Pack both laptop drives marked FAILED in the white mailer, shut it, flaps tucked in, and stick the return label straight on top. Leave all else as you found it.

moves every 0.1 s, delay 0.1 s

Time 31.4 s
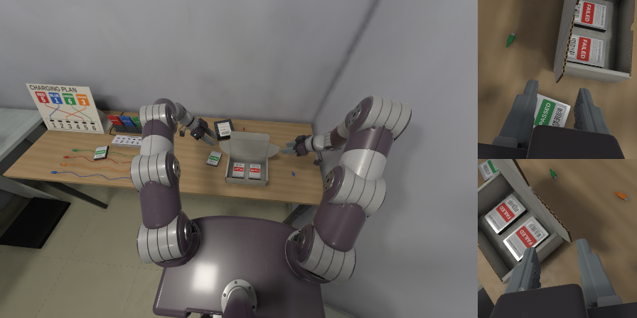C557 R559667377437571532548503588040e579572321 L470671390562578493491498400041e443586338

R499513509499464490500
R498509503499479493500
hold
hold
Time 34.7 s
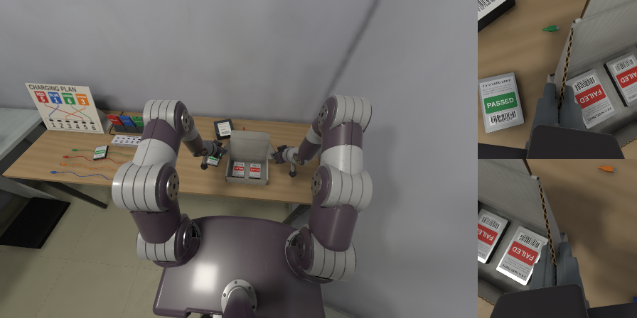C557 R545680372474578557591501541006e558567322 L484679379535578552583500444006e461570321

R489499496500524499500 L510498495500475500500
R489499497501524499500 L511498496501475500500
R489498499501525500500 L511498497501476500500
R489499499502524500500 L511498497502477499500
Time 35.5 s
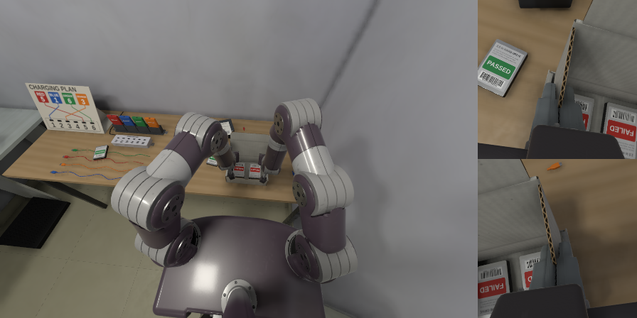C557 R538681369512570571598501482006e532572322 L491680374500570572600499502006e480575312

R498510488520501498500 L501510488521500498500
R498512489521500499500 L501511489521501498500
R498513490521499499500 L501512490520501498500
R498514491521499498500 L501513491520501499500
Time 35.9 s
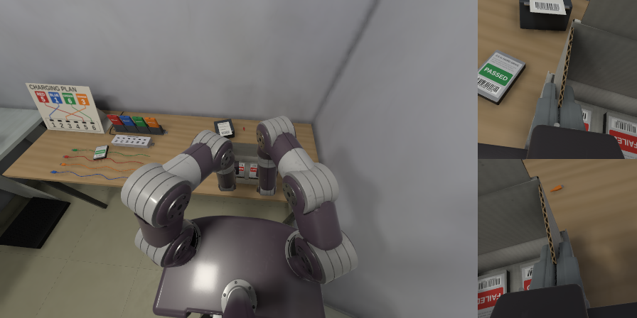C557 R538686365514545588598504482006e524592326 L490685370501545589600496501006e485590312

R499514492520497497500 L500514493520503500500
R500513493518496496500 L499513494519505501500
R501510495513495496500 L499510495514505501500
R501506497509496497500 L500506497508504501500
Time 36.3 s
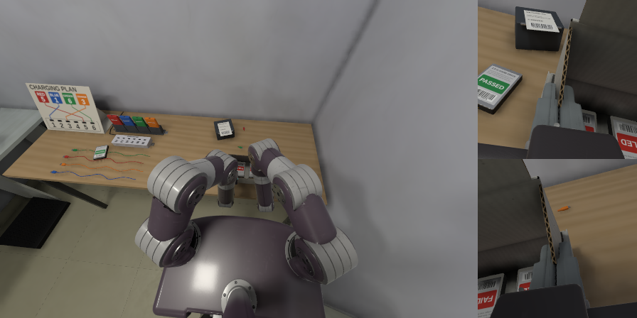C557 R538691362512521597599502488006e522614326 L489690367505520598600497495006e487610311

R500503498 L501503498504502501500
hold
hold
hold
R500500499500499500516
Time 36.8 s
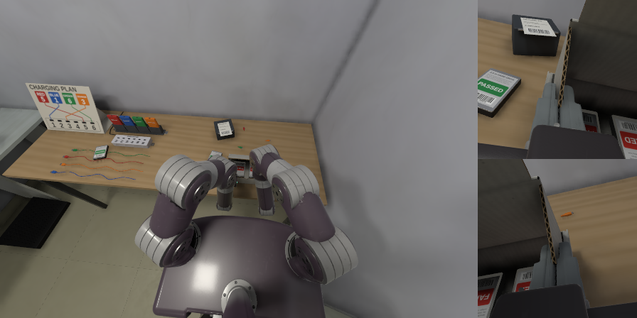C557 R538692361510517598599502489006e523617326 L489691367506516598600498494006e487613311

hold
R500499499
hold
R499498495
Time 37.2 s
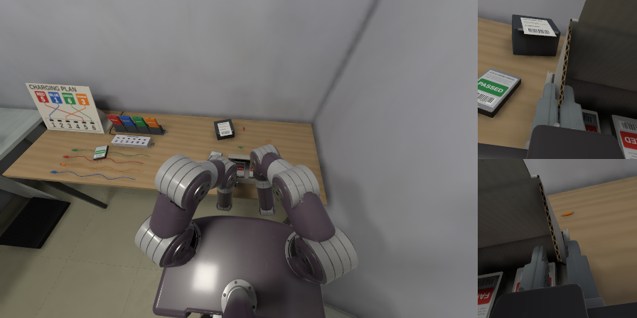C557 R538692361510517598599502490022e523618326 L489691367506516598600498494006e487613311

R499497488
R499496482500499500500
R499496478500496500500
R503496479500493499500
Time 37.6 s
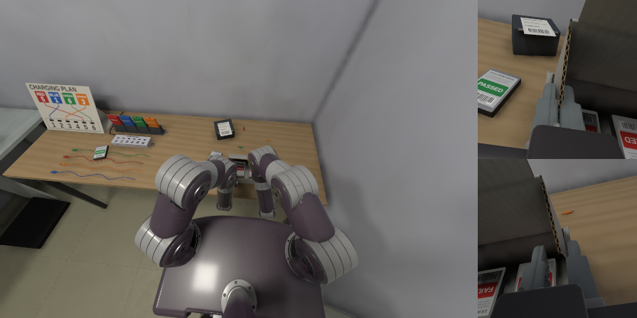C557 R538691356508517598600502492022e521618324 L490691367506517598600498494006e487613311

R509497484500491500500
R514496487500490501500
R519487491496494511500
R524474496488498525500
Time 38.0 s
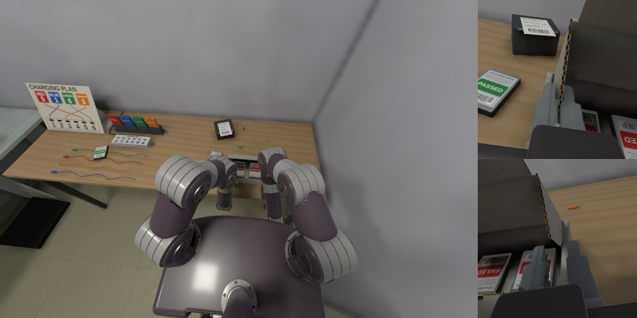C557 R542689349496519598600504503022e540616325 L490691367506517598600498494006e487613311

R521461502486497532500
R513449507489493532503e570414461
R503441511494486526500
R493435513498479519506 L499499499
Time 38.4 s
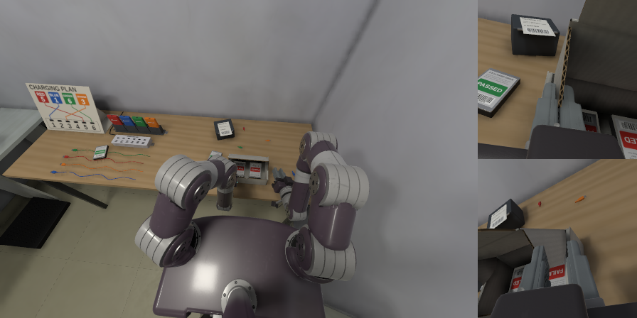C557 R548672351480530593589546504025e567585316 L489691367506516598600498494006e486613311

R485441514500471507500
R477450516501464496508
R475462514502462487500
R475475512502463480507
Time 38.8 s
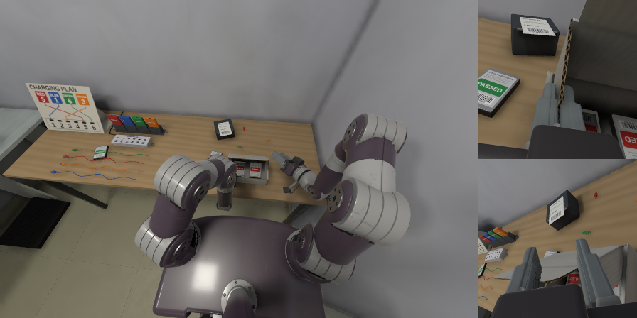C557 R540649358441529575576552540039e571562306 L489691367507517598600498494006e486612312

R475487511502465476500
R475495510502468473507
R476501508503470471500
R477506508504471471500
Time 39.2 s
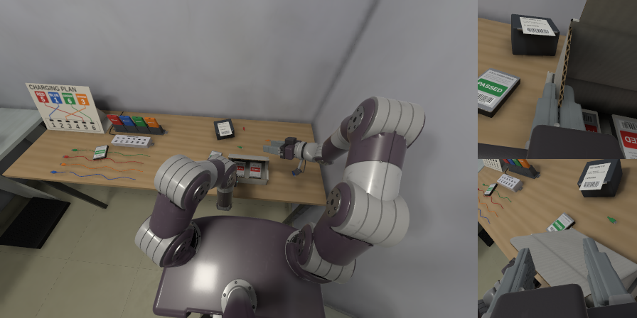C557 R530645362426552542560525576053e563554305 L489691367507517598600498494006e486612311

R477511508506473470500
R476515507507474469500
R476518505508475470500
R477520504509477471500
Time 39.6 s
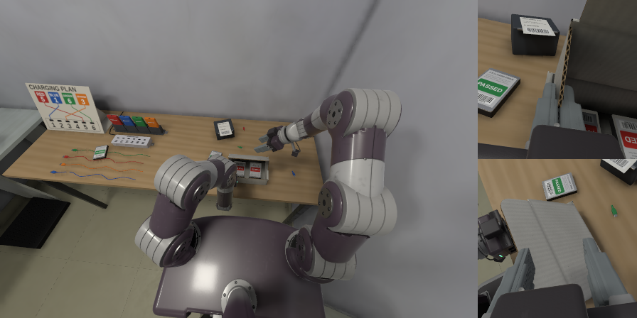C557 R520651365443580520529497596053e551553308 L489691367507517598600498494006e486612311

R484514503508484480500
hold
R500500498501499498500
hold
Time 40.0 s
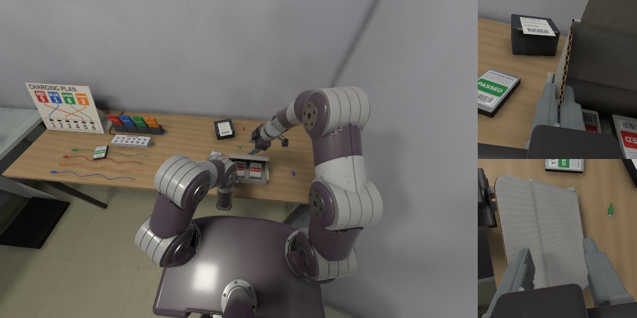C557 R515656367459589518508484598053e545553309 L490690367507517598600498494006e487612311

hold
R498505498
R497511496
R496513495
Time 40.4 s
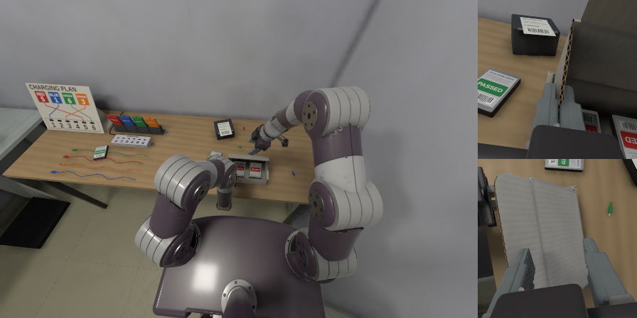C557 R514657366459590518508484598053e544554310 L489690367507517598600498494006e486612311

R496512495501501501500
R498510492
R499510488500500500500
R499512487500500500503
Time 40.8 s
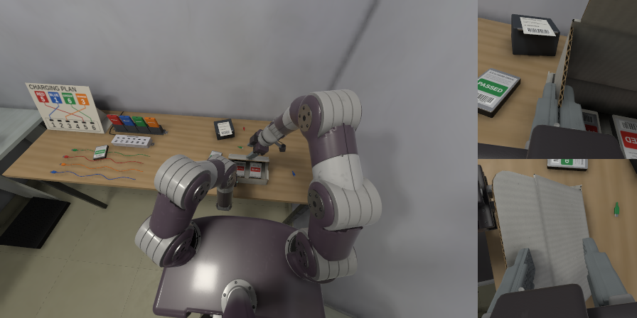C557 R513662365459589519509483598053e544556310 L489691367507517598600498494006e486612311

R499514488499500500503
R499516491
R499518494
R499518497
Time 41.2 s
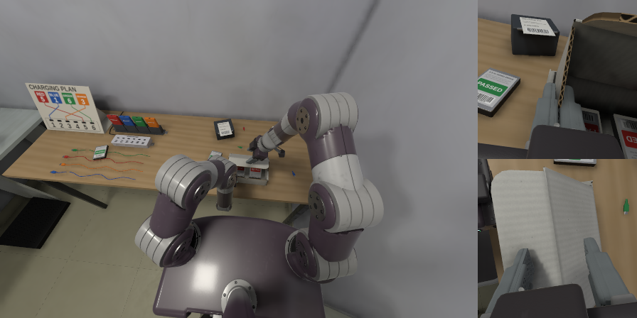C557 R513668361459589519509484598055e543559312 L489691367507516598600498494006e486613311

R500518499
R500518500
R500518502500500500496
R500517505
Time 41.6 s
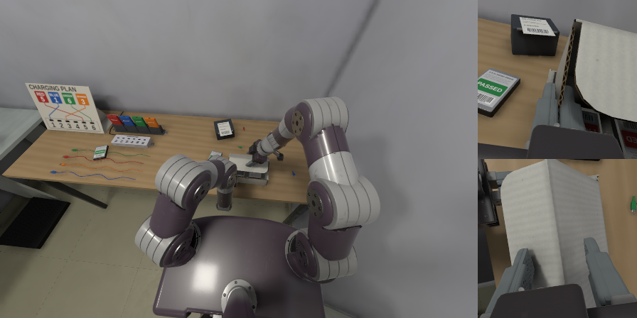C557 R513675361459589518509484598054e542564315 L490691367507516598600498493006e486613311

R501514506501500500492
R501509506
R501507505
hold
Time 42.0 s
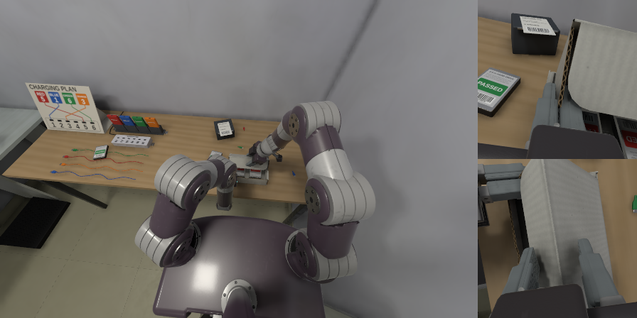C557 R513679364459589519509483598043e543568318 L490691367507517598600498494006e487612312

hold
hold
hold
L500499499500500500516
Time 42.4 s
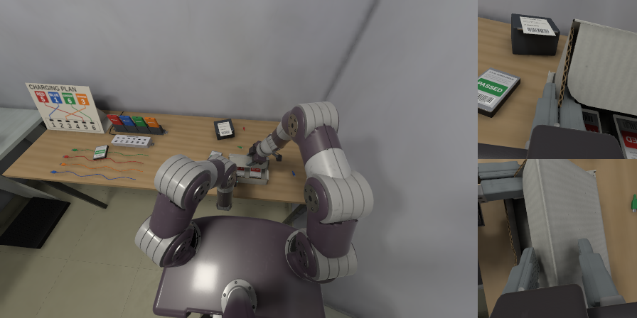C557 R513679364459589519509483598043e543568318 L490691367507517598600498494006e486612311

hold
L501498499
hold
L501498498
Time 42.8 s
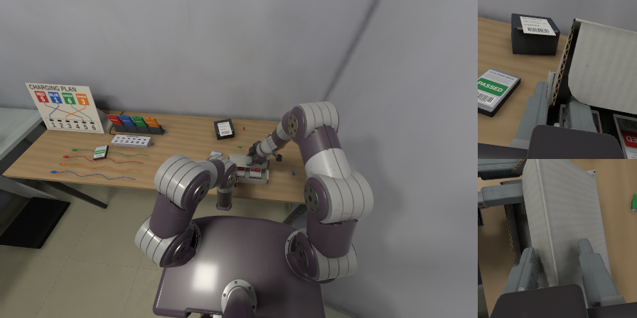C557 R513679364459589519509483598044e543568318 L490691367507517598600498494022e486612311

L500497492
L499496485
L498497479500503500500
L496496478500507500500e497501502
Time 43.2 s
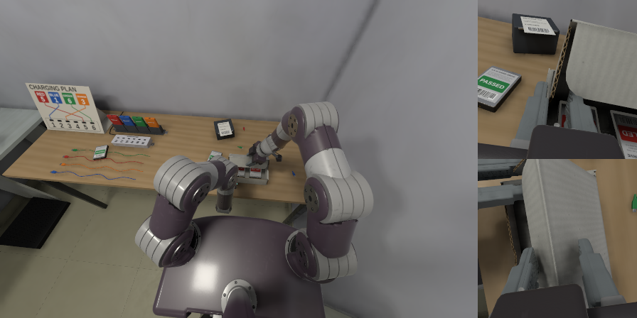C557 R513679364459589519509483598044e542568318 L489690362508517598600498492022e487611309

R499503498503500500500 L489495481501510500500
R499506496507500499497 L482495485500512500500
R498509493511500498496 L481496490498508500500
R498512490515500498500 L484497496496504500500
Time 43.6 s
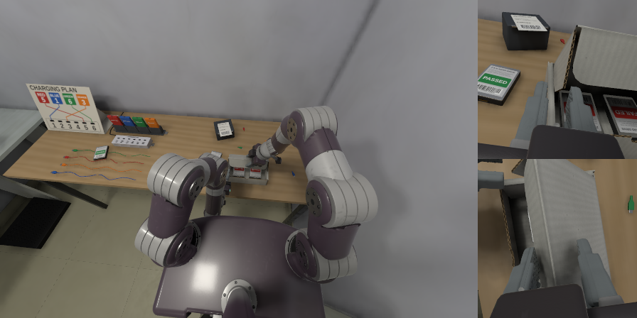C557 R513683363460587527509474596041e542571314 L483689355521519596598498479022e476611314

R499514488517500499500 L486497500496501501500
R500515488517500499500 L486496501496501502500
R499515489516500498500e500528467 L487497501495501502500
R499515491516500498500e497523481 L487497501495500501503
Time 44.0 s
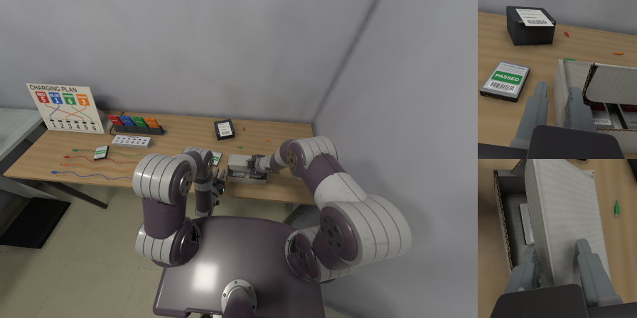C557 R512688359461579548508451587041e542582299 L477687356523526594597499477022e467606317

R499515493516500499500e495519496 L487497501495500501500
R500513495514501498503e494516504 L487496502495501502500
R501508496502501499500 L486497502495501502500
R501501497489500501497 L486496502495500501506
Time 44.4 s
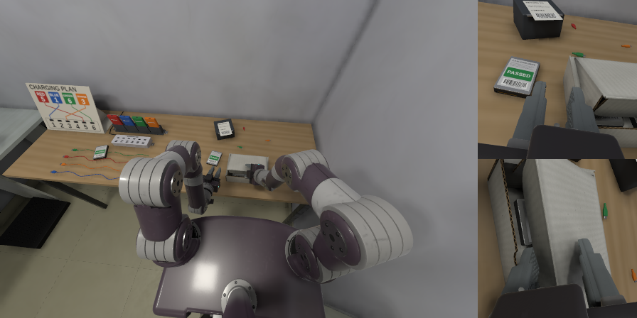C557 R512694357463571560508438578045e540588299 L472686357523533592597499476025e459600318

R500499497483500502500 L487496502495500501500
R501499497482500501500 L487495502495501502503
R500499495482500501500 L487495502495501502500
R500501492482500502515 L487496502495500501500
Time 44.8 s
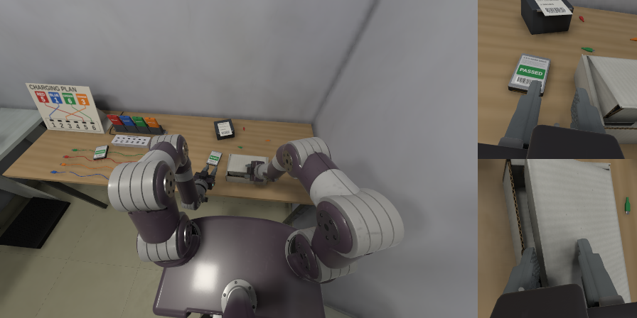C557 R512693356461583541508459591042e541581307 L466684358522541588597500476034e451593318

R500504490484500502500 L489496503495500501500
R500506490486500501519 L490496502495501502503
R500509491490500501500 L491496502495501502500
R500511493 L492496502495500501500
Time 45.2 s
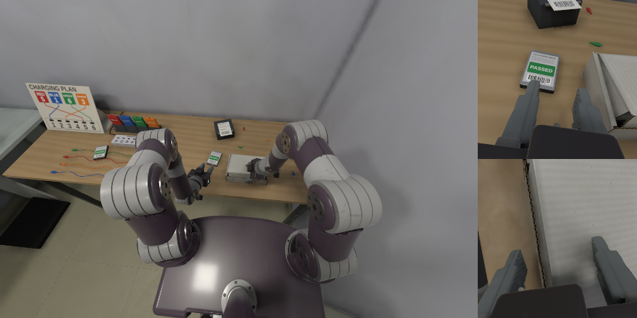C557 R512695352460588524509478597071e540578316 L461683359522548585597500475037e446587316

R500512495498500500500 L493497502495500501500
R500511497 L493496501495500502503
R500510497 L493497501495501502500
R500509498500500500503 L494497502495501501500
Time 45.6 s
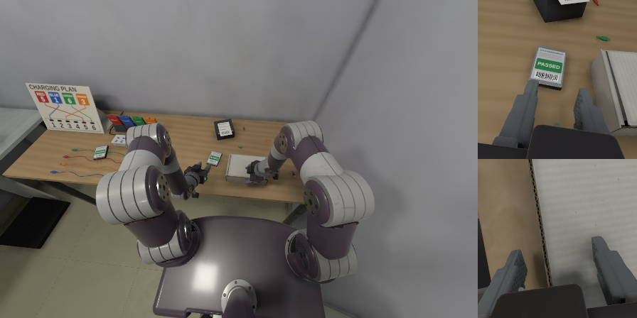C557 R512700352460589523509479597071e540583317 L458682360522554581597500474040e444582316

L496498501
hold
R500502499
hold
hold
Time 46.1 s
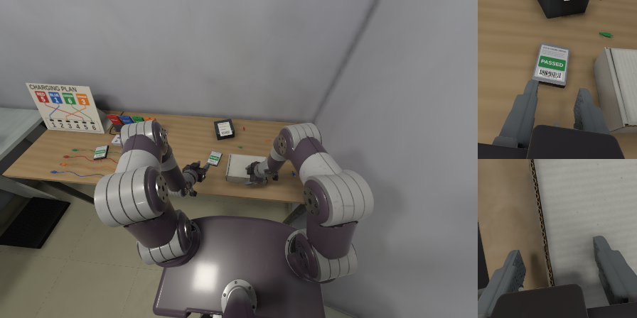C557 R512701352460588524509478597074e540583317 L457682361522557580597499474040e443580316

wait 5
L508501512502503512500
L516503526505507524500
L523504537505509530500
L527504543504508530500
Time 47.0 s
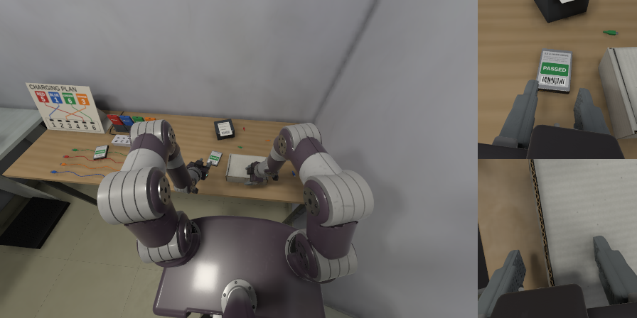C557 R512701352460589524509478597074e540583317 L461683368515557581592522468040e455581319

L529505547504508530500
L530506548503508530500
L529506548501508530500
L529507548500508530500
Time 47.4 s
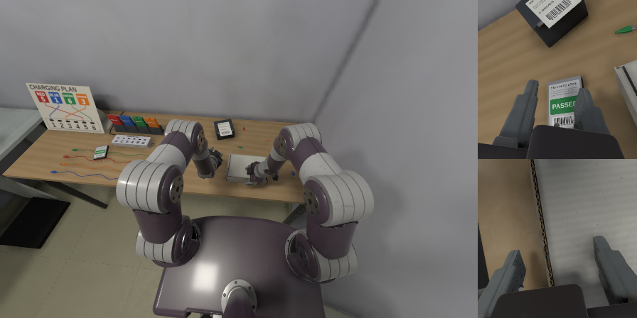C557 R512701352460588524509478597074e540583317 L473686389500556583570560460040e471588324

L527509548499508530500
L524511546498508529500
L517513539497508529500
L510513530496507528500
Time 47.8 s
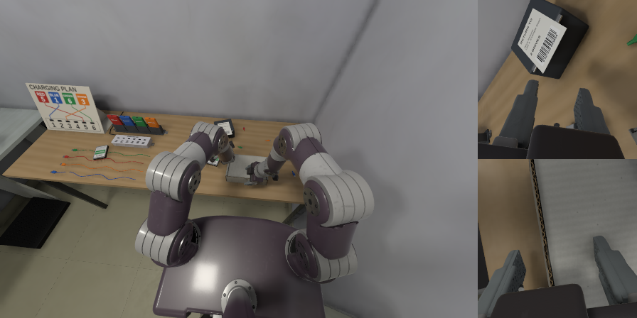C557 R512701351460588524509478597074e540583317 L484691409486555583533581452040e481599332

L504507516498504518500
L501501505
hold
hold
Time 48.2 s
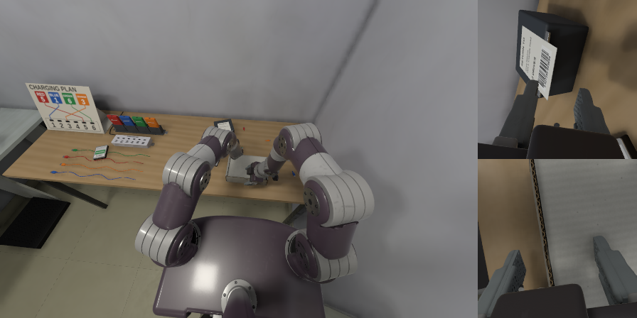C557 R512701352460588524509478597074e540583317 L485694415478553582513585449040e484604334

hold
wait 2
L499500500
hold
L500499500
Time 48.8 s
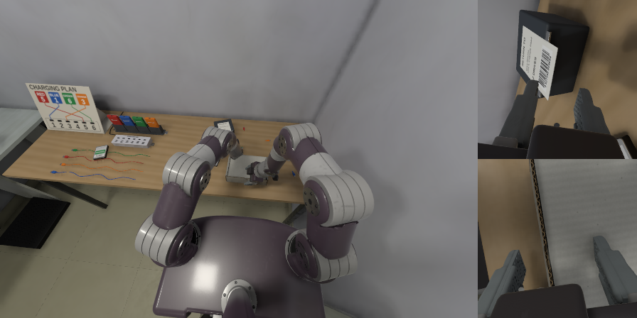C557 R512701352460588524509478597074e540583317 L485694415478553582513585449040e484604334

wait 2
R500496499 L498501508
R500489499 L496503516500501500500
R500481500 L495503520
R502475500499500501494 L495501520
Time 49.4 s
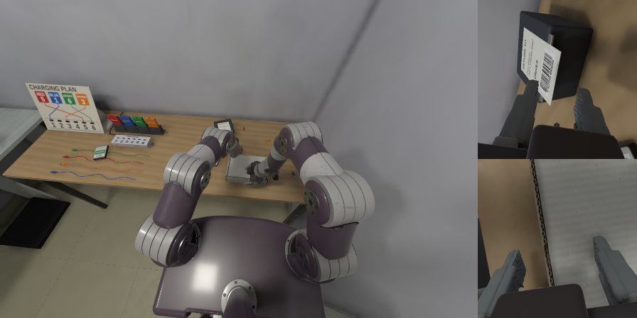C557 R512698351460589523509479597074e540579316 L484695419479553582513585448040e482608335

R511472506496504501500 L495500518
R523473515492508501460 L496500515500500500460
R533482523490509502460 L498500509
R538493526490510502463 L499499504
